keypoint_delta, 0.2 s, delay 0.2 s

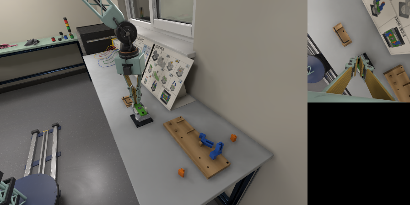R -132 458 683, -2 100 0, 98 2 -21, 8. Base. Camera 557, -5 58 81, 100 8 0

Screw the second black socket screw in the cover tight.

R504501496517500510489500491 B500500500
